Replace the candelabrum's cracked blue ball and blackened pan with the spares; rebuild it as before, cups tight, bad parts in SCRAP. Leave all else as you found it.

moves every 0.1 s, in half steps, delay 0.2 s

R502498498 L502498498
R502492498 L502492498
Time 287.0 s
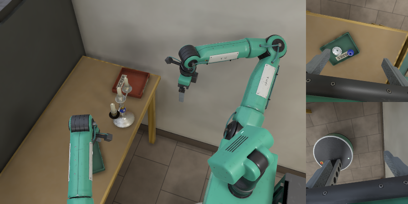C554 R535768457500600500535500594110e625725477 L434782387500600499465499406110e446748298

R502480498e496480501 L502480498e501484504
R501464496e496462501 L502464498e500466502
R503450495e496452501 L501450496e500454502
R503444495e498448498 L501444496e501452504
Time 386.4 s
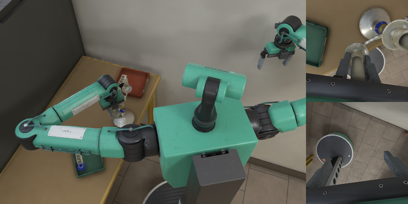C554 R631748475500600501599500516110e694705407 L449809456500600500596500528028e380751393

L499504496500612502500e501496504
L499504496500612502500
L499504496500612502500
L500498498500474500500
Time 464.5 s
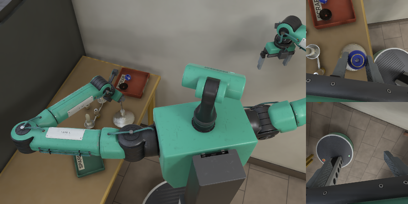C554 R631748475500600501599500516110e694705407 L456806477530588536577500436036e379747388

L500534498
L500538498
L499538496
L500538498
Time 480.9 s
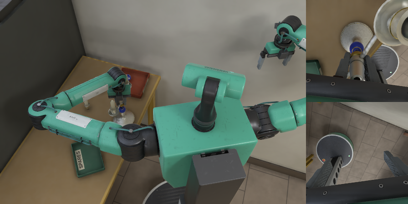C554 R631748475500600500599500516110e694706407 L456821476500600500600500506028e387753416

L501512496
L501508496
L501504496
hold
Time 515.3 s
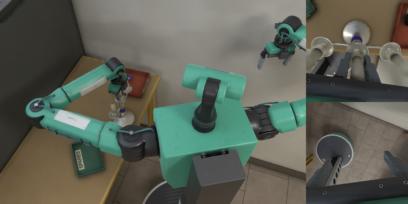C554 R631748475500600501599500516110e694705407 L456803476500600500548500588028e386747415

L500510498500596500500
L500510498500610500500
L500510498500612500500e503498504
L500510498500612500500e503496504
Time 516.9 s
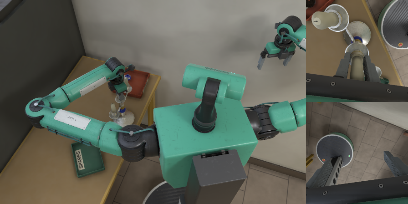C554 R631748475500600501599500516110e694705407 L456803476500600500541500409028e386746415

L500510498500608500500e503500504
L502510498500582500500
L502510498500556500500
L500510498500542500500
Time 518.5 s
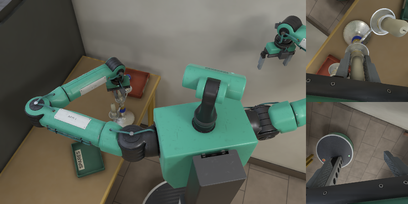C554 R631748475500600501599500516110e694706407 L456803476500600500401500489028e386746415

L500510498500592500500
L500510498500594502500e500502502
L500510498500578502500e498498500
L500510498500546500500
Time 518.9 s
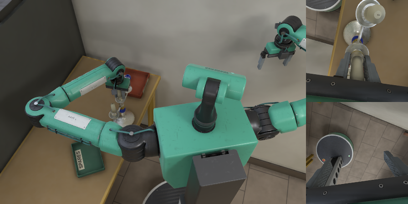C554 R631748475500600501599500516110e694705407 L456803476500600500408500540028e386746415

hold
hold
L500510498500500500500
L500510498500496500510
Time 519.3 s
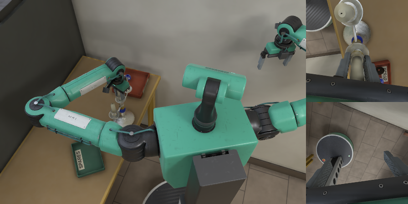C554 R631748475500600501599500516110e694705407 L456803476500600500423500564028e386746415

L500508498500474500508
L500506498500446500500
L499496496500420500500
L499494496500406500500
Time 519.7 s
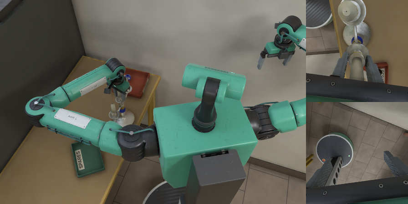C554 R631748475500600500599500516110e694706407 L456805477500600500412500548036e386746416

L499494496500398500500e500492502
L500494498500396500500
L500494498500396500500
L500496498500398500500
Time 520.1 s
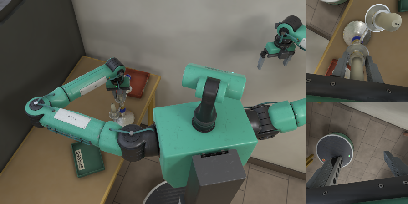C554 R631748475500600501599500516110e694705407 L456804476500600500402500479036e386746415

L500498498502398500500
L500498498502398500500
L500498498500396498500e498498498
L500500498500396498500
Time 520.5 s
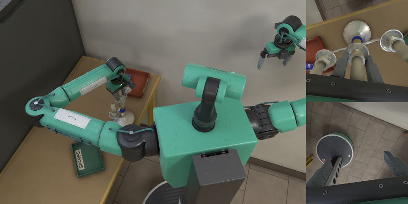C554 R631748475500600501599500516110e694706407 L456803476500600500443500418036e386747415

L500500498500398500500
L500500498500398500500
L500498498500398500500e500498502
L500498498500400500500
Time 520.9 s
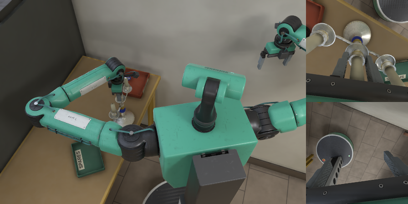C554 R631748475500600500599500516110e694706407 L456803476500600500514500401036e386747415

L502498498502412500500
L500500498502428500500
L500498498500458500500
hold
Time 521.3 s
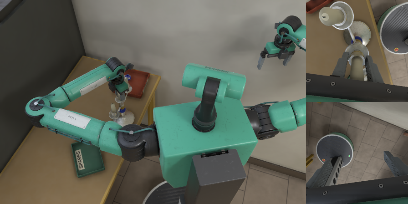C554 R631748475500600501599500516110e694706407 L456803476500600500570500429036e386747415

hold
L500500498500500500464
hold
hold
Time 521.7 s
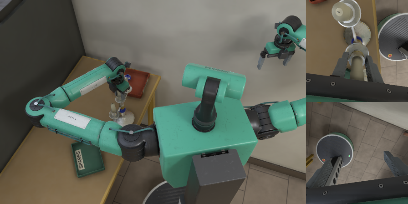C554 R631748475500600501599500516110e694706407 L456803476500600500575500434028e386747416

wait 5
L497500496
hold
hold
L497502496500528500500
L499504496500558500500e500494502
L497504496500582500500
L497506496500594500500
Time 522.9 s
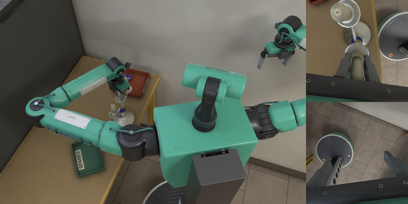C554 R631748475500600501599500516110e694706407 L456803476500600500565500424028e386747415

L497508496500602500500
L497510496500604500500
L497510496500604500500e503500504
L497512496500604500500e500500500
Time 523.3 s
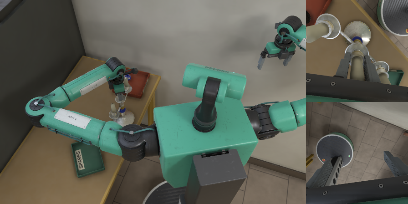C554 R631748475500600501599500516110e694705407 L456803476500600500503500400028e386747415

L498512498500604500500e500498502
L498512498500604502500
L498512498502604502500
L498512498500602500500
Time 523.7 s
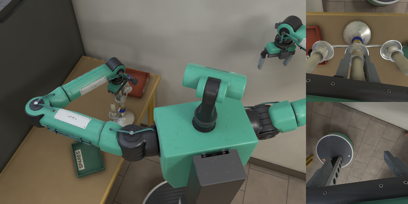C554 R631748474500600501599500516110e694706407 L456803476500600500435500424028e386746415

L498500500500466500500
hold
hold
hold
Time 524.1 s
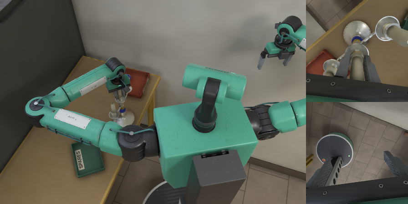C554 R631748475500600500599500516110e694706407 L456803476500600500419500441028e386747415

hold
L498508498500504500500
L498514498500510500500
L498516500500516500500
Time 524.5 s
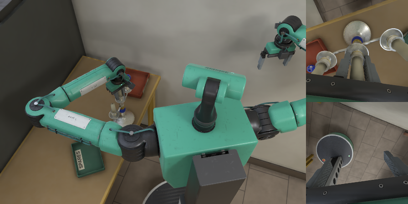C554 R631748475500600501599500516110e694705407 L456803476500600500425500434028e386747415

L498516500500516500500e500500502
Le500498502
L498516500500506500500
hold
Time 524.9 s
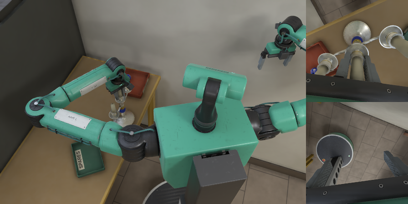C554 R631748474500600501599500516110e694705407 L456803476500600500420500440028e386746415

hold
L498508498
L498502498500502500517
R498498498 L498500498
hold
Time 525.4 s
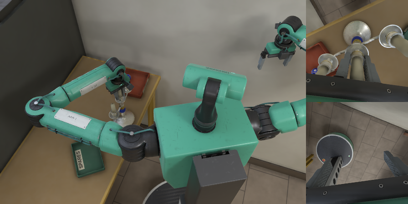C554 R631748475500600500599500516110e694705407 L456803476500600500419500441028e386746415

hold
hold
hold
hold
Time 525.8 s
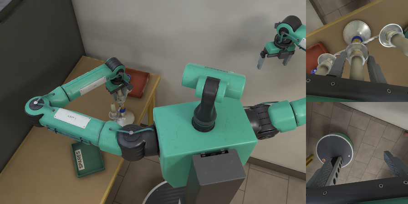C554 R631748475500600501599500516110e694706407 L456803476500600500419500441045e386746415

L500490500
L500476498
L500456498
L500436498
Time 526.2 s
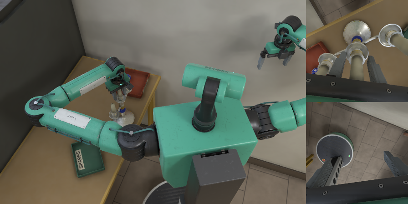C554 R631748475500600500599500516110e694706407 L456801476500600500419500441045e386745415

L500416498
L499402496
L499398494e505460505
L502400488e505458503
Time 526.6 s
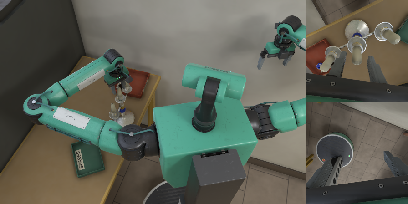C554 R631748475500600501599500516110e694706407 L456785476500600500419500441045e386740416

L505410471
L511422452
L511440442
L511456444
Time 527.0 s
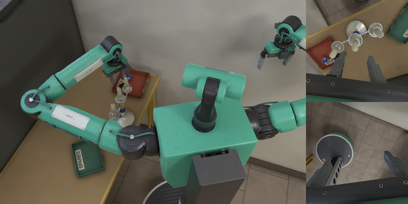C554 R631748475500600500599500516110e694706407 L457766471500600500419500441045e387732414

L510472458
L506484473
L502492486
hold
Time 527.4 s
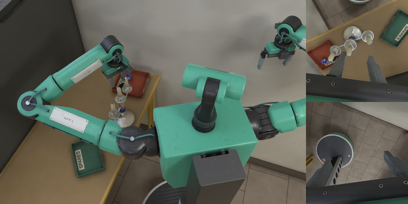C554 R631748475500600501599500516110e694706407 L459759462500600500419500441045e386730412

L500498498
hold
hold
hold
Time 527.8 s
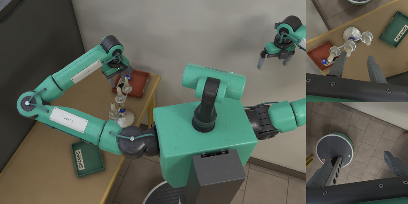C554 R631748475500600501599500516110e694706407 L459759462500600500419500441045e386730412

hold
hold
hold
hold
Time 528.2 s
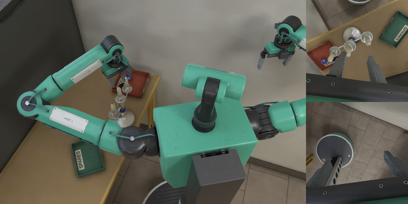C554 R631748475500600501599500516110e694706407 L459759462500600500419500441045e386730412

done
